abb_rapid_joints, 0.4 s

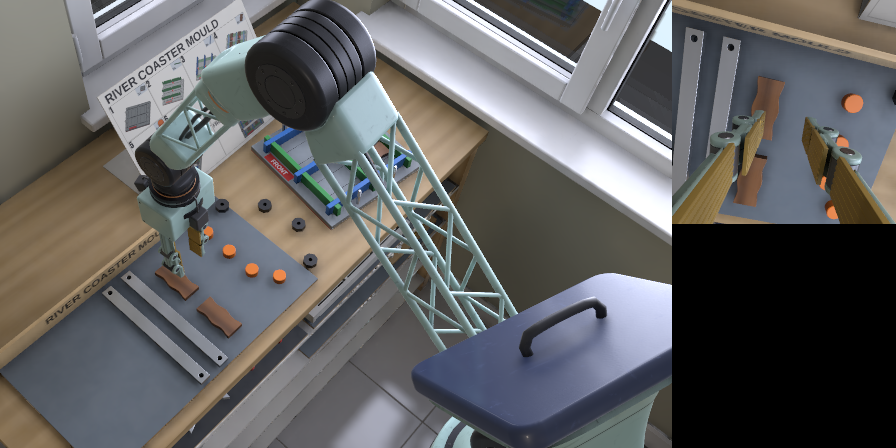R joints -4 41 110 -2 30 0, 755 40 885, -1 -2 -100, 9 -100 2, 50. Torso joints 121. Camera 72 567 2289, 30 -47 -83, -76 -65 9
MoveAbsJ [-3.6,40.9,109.8,-2.2,29.8,0.4], vmax, fine, tool0;
g_MoveTo 49.7;
Set_torso [121.1];

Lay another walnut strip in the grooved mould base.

MoveAbsJ [-5.4,42.4,109.2,-0.3,28.6,5.8], vmax, fine, tool0;
